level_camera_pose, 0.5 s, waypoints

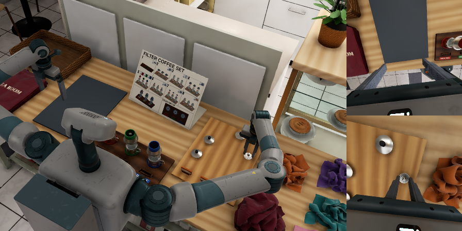R 428 1342 1003, 0 100 0, 89 0 -46, 32. L -550 1145 1199, 0 100 0, 89 0 -46, 128. Base. Camera 1381, 3 73 68, 100 -3 0
R607835501500600500589500454032 L362786550500600500589500454128 B500500500

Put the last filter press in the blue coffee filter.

R605833501500600500589500454000
